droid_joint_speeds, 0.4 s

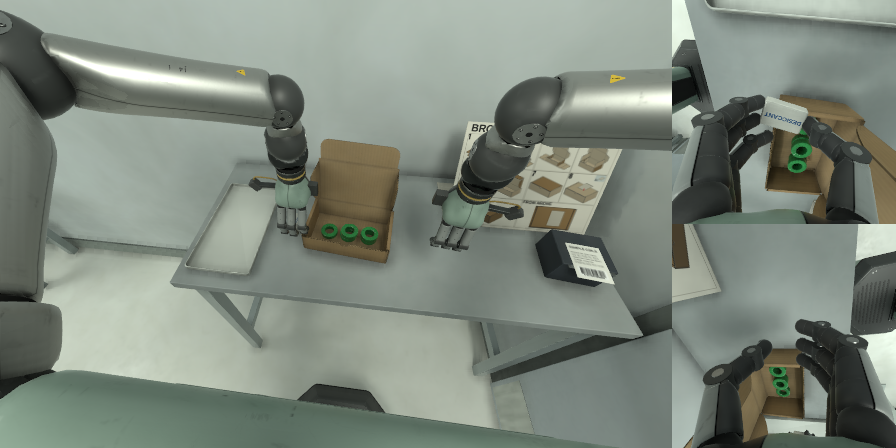R joints 119 39 -118 118 -70 7 -7, 503 -194 157, 14 -2 -99, -98 12 -14, 27, tips 0 -23 145, 23 22 146, 0 21 146, -23 21 147. L joints 111 28 -117 102 -70 14 -20, 530 151 118, 0 1 -100, 100 -3 0, 46, tips 0 30 144, 23 -29 146, 0 -34 147, -23 -19 144. Torso joints 698. Base. Camera 130 9 619, 62 7 -78, 12 -99 0

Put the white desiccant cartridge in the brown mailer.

[0.00, 0.00, 0.00, 0.01, 0.00, 0.00, 0.01, 0.78, 0.000, 0.000, 0.000, 0.000, 0.000, 0.000, 0.000, 0.000, 0.000, 0.000, 0.000, 0.000, -0.12, -0.58, -0.01, -0.74, 0.04, 0.20, -0.21, 0.75, 0.000, 0.000, 0.000, 0.000, 0.000, 0.000, 0.000, 0.000, 0.000, 0.000, 0.000, 0.000, 0.001, 0.000, 0.000, 0.000]
